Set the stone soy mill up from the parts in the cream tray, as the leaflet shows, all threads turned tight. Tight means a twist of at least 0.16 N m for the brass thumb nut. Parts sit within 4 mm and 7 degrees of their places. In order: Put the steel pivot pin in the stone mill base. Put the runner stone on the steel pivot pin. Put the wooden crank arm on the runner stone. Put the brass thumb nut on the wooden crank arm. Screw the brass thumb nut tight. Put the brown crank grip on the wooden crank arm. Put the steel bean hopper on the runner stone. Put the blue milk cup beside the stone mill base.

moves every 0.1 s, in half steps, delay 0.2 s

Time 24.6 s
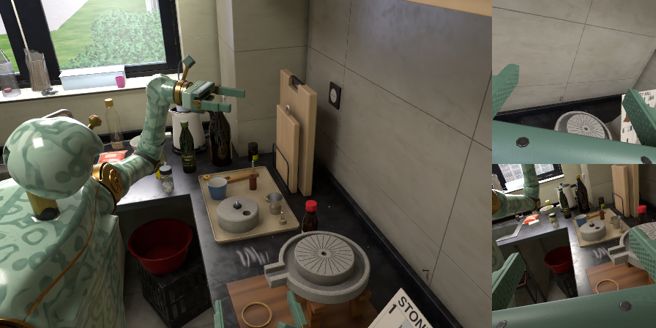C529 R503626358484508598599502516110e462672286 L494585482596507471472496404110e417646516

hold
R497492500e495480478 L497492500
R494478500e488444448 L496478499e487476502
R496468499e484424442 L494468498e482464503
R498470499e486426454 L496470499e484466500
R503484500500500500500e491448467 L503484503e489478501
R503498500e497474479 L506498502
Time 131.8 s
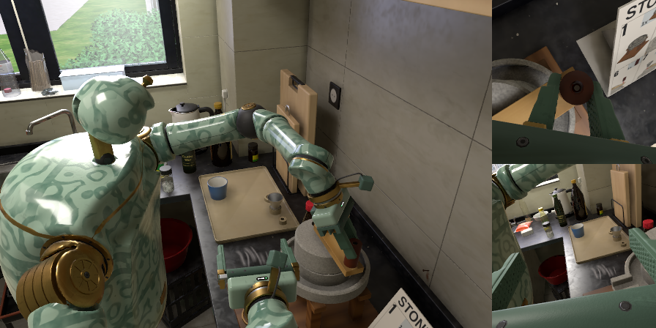C529 R503623388487508599599502513110e459658300 L554642401542588477453499412028e504598482

hold
L498498499498500499500
L498500499496500499500
L498500499
hold
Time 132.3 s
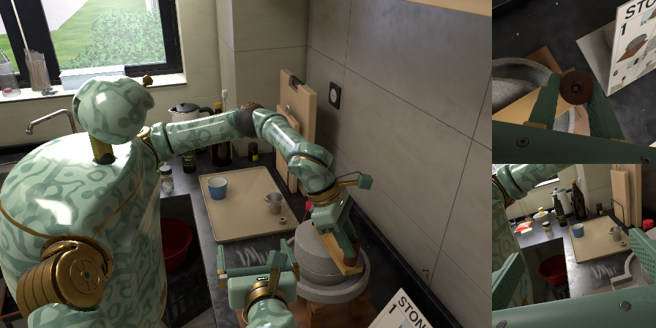C529 R503623388487508599599502513110e459658300 L554642401542587476453498412028e504598483

hold
L498498499498500499520
hold
hold
hold
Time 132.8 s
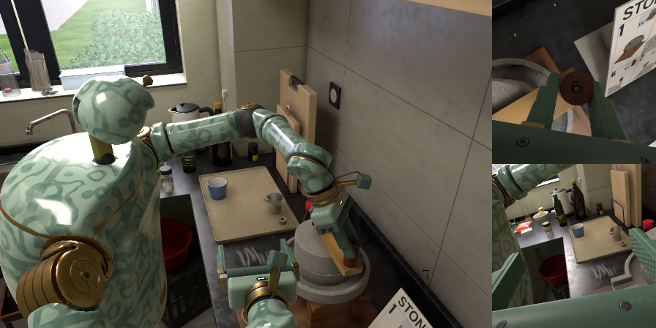C529 R503623388487508599599502513110e459658300 L554642401543587475453497412048e504599483

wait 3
L499470504
L496440512500498500508
L482430547502488501500
L469442584502480504509
L462472607500476503500
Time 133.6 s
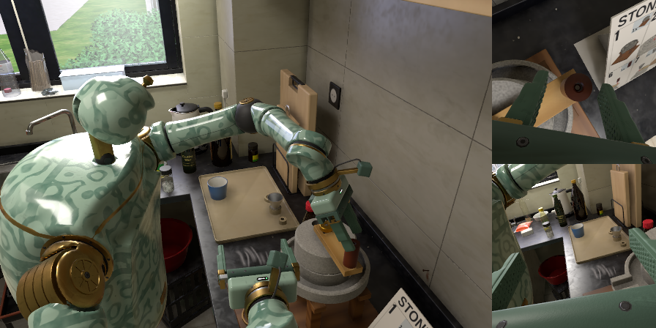C529 R503623388487508599599502513110e459658300 L552632406543587477457498410056e502592486

L457504616500474503506
L454528616502474504500
L451542614502476507504
L453550612502476507500
L457556610501476506504
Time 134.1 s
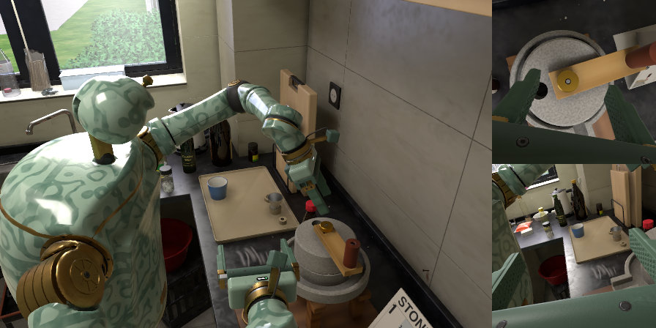C529 R503623388487508599599502513110e459658300 L541633436546588488479498402073e494591512

L458560609502474504500
L459564607502474504500
L460566605501476506500
L463568605501476506500
L466568605502474504500
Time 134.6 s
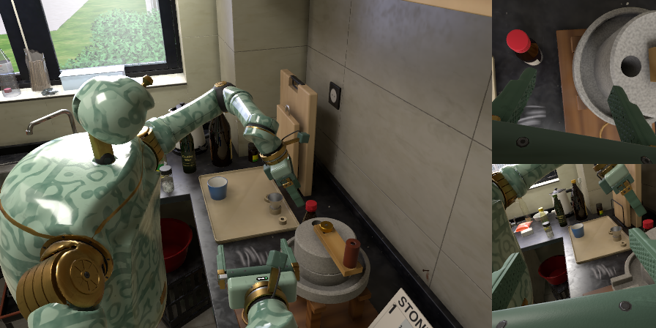C529 R503623388487508599599502513110e459658300 L531649466544590499502498400077e479601535

L467568606502474504500
L470568605502476504500
L473568605502476504500
L478566609501476506500
L482564609499476504500
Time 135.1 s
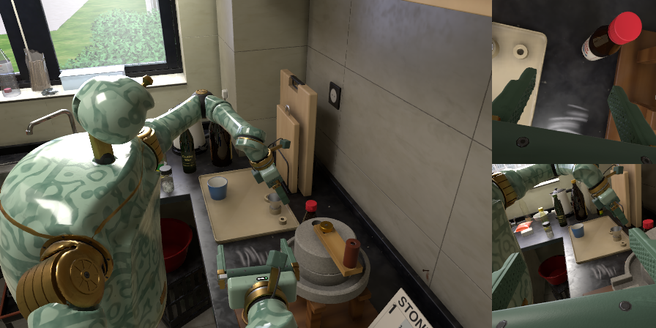C529 R503623388487508599599502513110e459658300 L523668495540591510526499403077e459612549

L489560610500474503500
L500556613500474503500
L513548615500476503500
L523536608502478501500
L518518566502486501500
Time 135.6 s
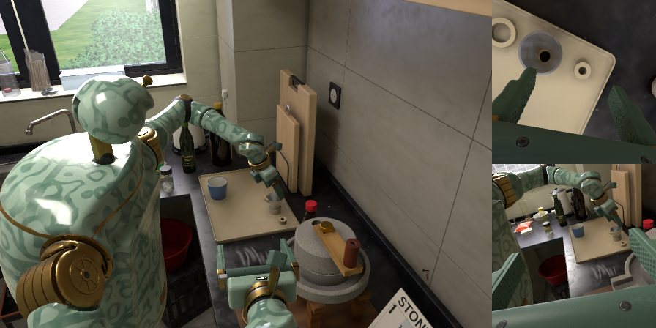C529 R503623388487508599599502513110e459658300 L523684526533593517548499412077e444617554

L507504520
hold
hold
hold
hold
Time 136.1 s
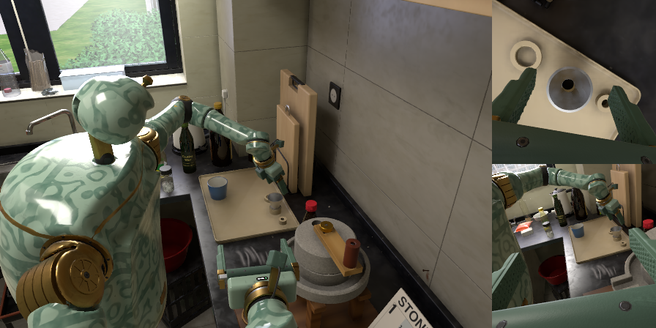C529 R503623388487508599599502513110e459658300 L526687535531593520553500415077e444617554

L495512496
L490526493
L492530494
L494530498e508498499
L497532500
L498530499
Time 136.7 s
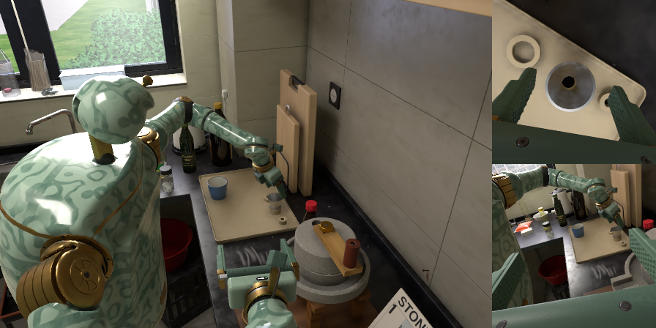C529 R503623388487508599599502513110e459658300 L524692533531593520553500415077e446618554

L497522500
L500508500
L498502499
hold
hold
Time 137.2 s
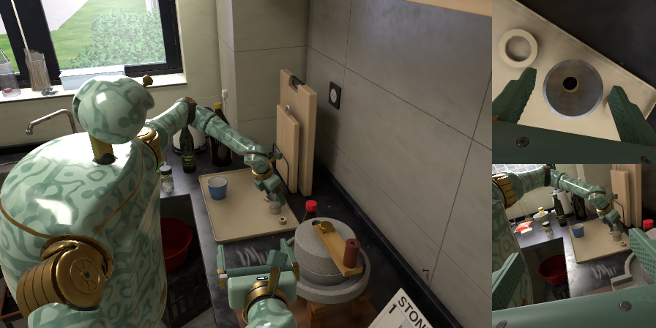C529 R503623388487508599599502513110e459658300 L524698533531593520553500415077e447618553

L500498500500500500460
L500498500500500500460
L500500500500500500460
L500500500500500500490
L499500502500500500490
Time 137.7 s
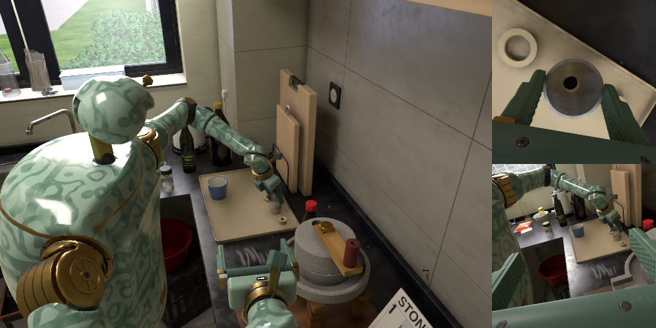C529 R503623388487508599599502513110e459658300 L524698533531593520553500415059e447618553

L499500502500500500490
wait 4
L498476499
L502452491500502500500
L511434458500518500500
L521422423498536499500
L523416407500546500500
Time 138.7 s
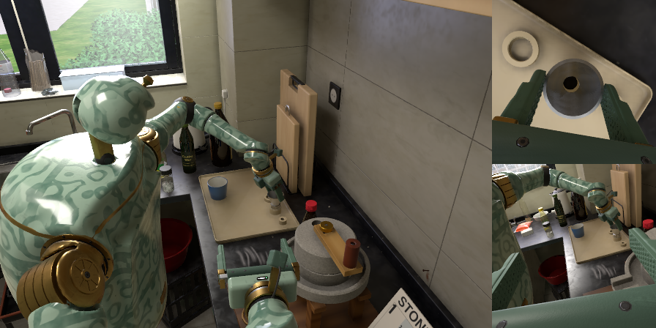C529 R503623388487508599599502513110e459658300 L524691532532593519551500414059e446617554

L522412401500550500500
L522412401500550500500
L522414401499548502500
L523412400499548502500e555462477
L522412399498550499500e557460471
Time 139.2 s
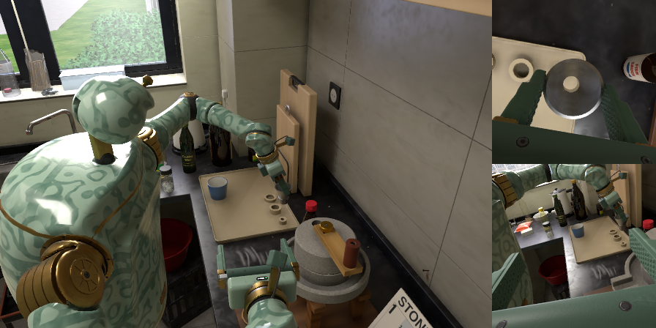C529 R503623388487508599599502513110e459658300 L530668506537593504509501400059e455612551

L522416399498550499500e558460466
L523420397500548500500e564458458
L523422394500548500500e565458451
L521430390498550499500e565464444
L523448384498548499500e564466436
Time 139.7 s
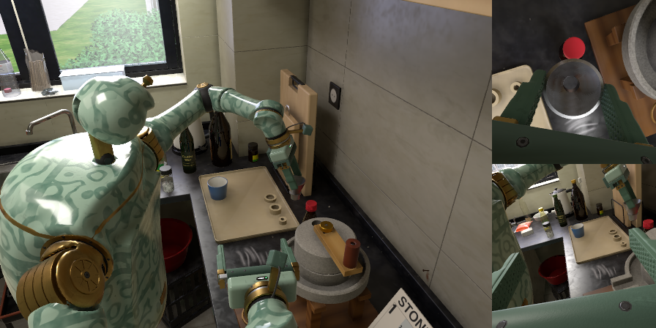C529 R503623388487508599599502513110e459658300 L535645478534593487463501407059e472600540

L522470389498544499500
L513486430498528499500
L504496478
hold
hold
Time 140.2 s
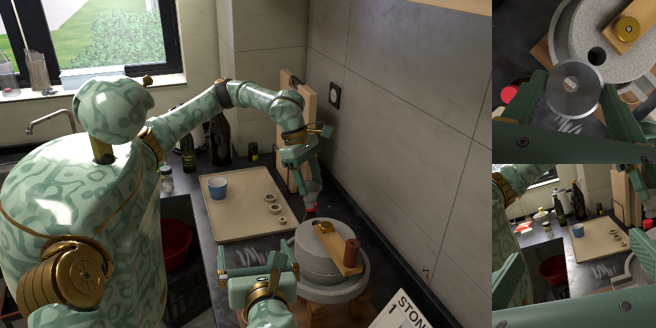C529 R503624388487508599599502513110e459658300 L540636453527593475432500427059e484595527

hold
hold
L505504474
L510508447
L511510443501500498500
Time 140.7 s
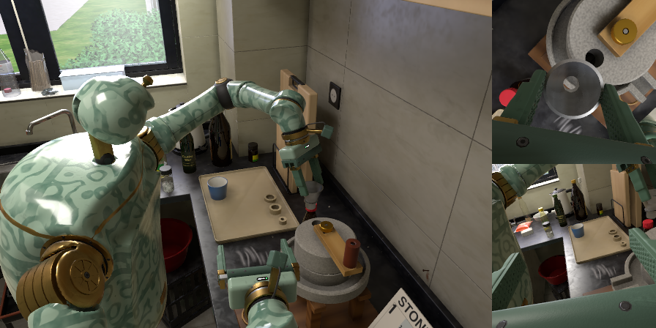C529 R503623388487508599599502513110e459658300 L540636453527593474432500426059e486595526

L508510456
L505510474
L502510487
L500514493
L500518497
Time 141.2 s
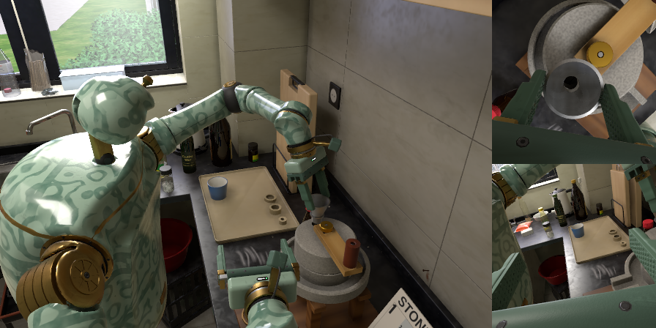C529 R503623388487508599599502513110e459658300 L542639441528593475432500426059e492595518

L497524500
L499528502
L499522502
L497510500
L497510500
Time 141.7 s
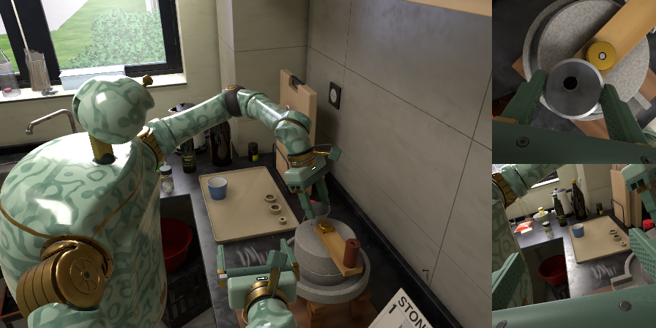C529 R503623388487508599599502513110e459658300 L543645441528593474432500426059e492598519

hold
hold
L497506500502500501517
L497502500
hold
hold
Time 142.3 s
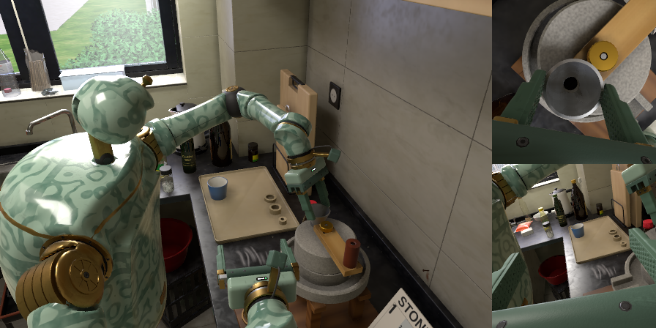C529 R503624388487508599599502513110e459658300 L542646441528592474432500426076e492599519

hold
L500498500
hold
hold
hold
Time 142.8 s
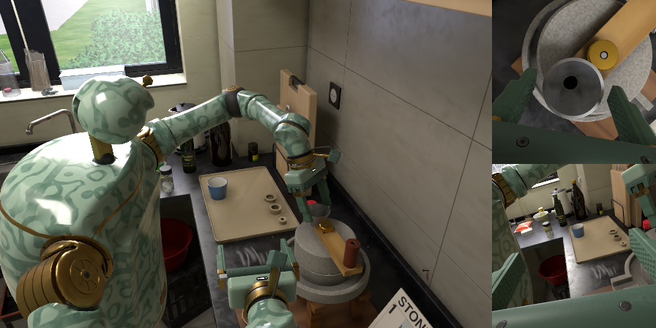C529 R503623388487508599599502513110e459658300 L543646441528593475432500426076e492598519

hold
L482476514500494500503
L462458534499486502510
L445474566499474502500
L435506596500464503505
L437528613500462503500
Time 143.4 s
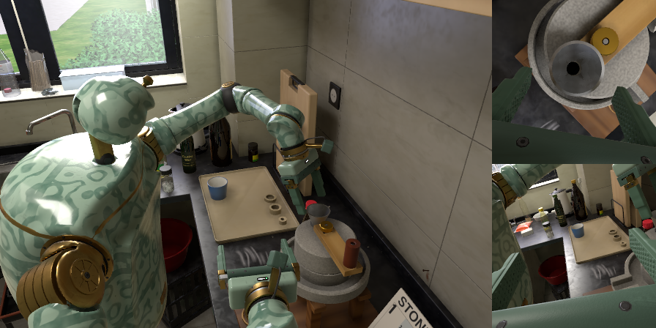C529 R503623388487508599599502513110e459658300 L536640448531593478441500419086e486596526

L442538616500462503504
L444544616500460503500
L449548617502460504504
L452550617502460504500
L450550615500460503500
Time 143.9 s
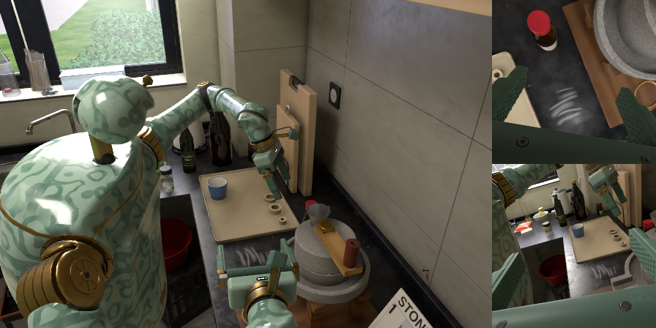C529 R503623388487508599599502513110e459658300 L521650480536593490474500403099e463604547

L449552617500460503500
L449554617502460504500
L449554614502460504500
L447552613500460503500
Re498500499 L444552613502460501500e396532499
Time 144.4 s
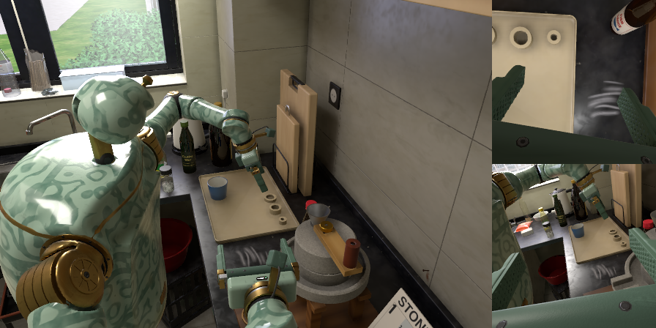C529 R503623388487508599599502513110e459658300 L508664511535594504512500401099e433615556

L440554612502460501500
L436552607500460503500
L431552604500460503500
L424548600502462501500e412520473
L415544596502462501500e417524467
